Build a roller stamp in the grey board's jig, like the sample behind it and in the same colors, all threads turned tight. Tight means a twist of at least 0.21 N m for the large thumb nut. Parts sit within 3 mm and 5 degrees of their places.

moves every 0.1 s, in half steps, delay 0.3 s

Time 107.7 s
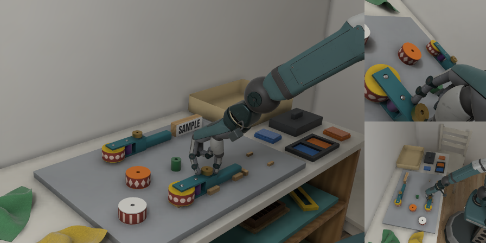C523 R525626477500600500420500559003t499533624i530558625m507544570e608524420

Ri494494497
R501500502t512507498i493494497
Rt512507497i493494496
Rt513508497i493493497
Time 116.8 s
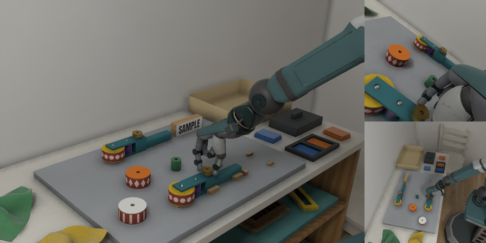C523 R524625477489599491433500574008t504530624i519563626m506544570e609523419

Rt501497499i502503499
Rt492500500i508500500
Rt486504500i513496500
Rt485507500i513493500
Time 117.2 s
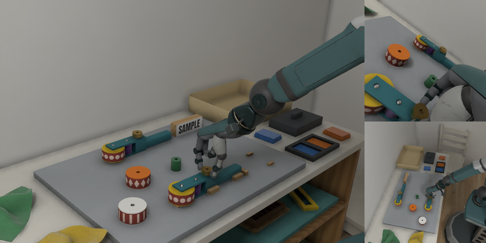C523 R525626478489599491433500575016t515525624i516568625m506544570e610523419

Rt492508500i507492500
Rt501510500i500491499
Rt508512499i495489497
Rt510512499i494489497
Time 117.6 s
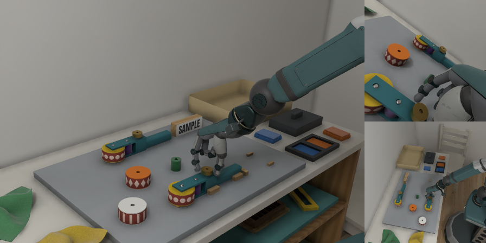C523 R525625478489599491433500575010t500529625i530564625m506544570e610523419

Rt510507499i494492497
Rt510507499
Rt510507499i494492497
Rt512507498i494492496
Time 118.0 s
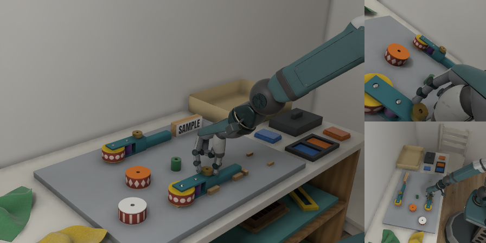C523 R525625478489599491434500575002t502534625i529559625m506544570e610523419

Rt513507498i493492497
Rt514508498
Rt514509498i494491497
Rt515510498
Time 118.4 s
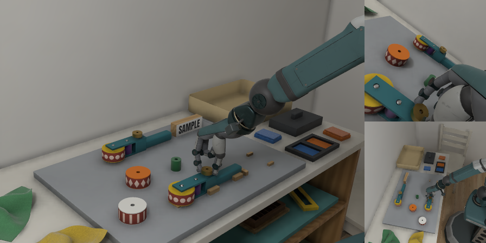C523 R525626478489599491433500575005t503533624i524561625m506544570e609523419

hold
Rt511507498i498493497
Rt511500500i498501499
Rt511494501i498506500
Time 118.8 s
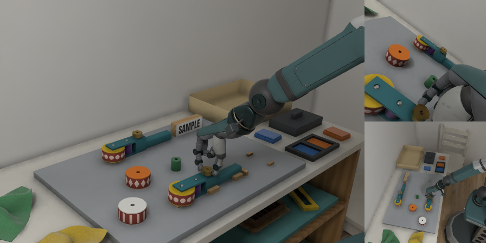C523 R524625477489599491433500574009t504530624i518563625m506544570e609523419

hold
hold
hold
hold
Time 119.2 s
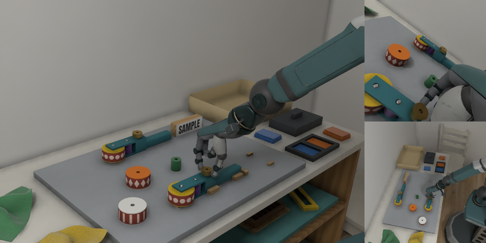C523 R525626477489599491433500574015t514526625i515567625m506544570e609523419

hold
Rm500500502
hold
Rm500500502
R500492500t500491500i500510500m500500502
R500474500t500486500i500515500
R500448500502496499500
R499422498504492495500m500499501
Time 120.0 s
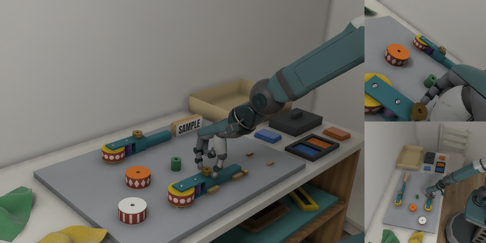C523 R525625478489599491433500575018t516524625i515569625m506544572e610523419

R499406498506484491500
R499400498511478488500
R496410498512476489500
R498432497509482492500
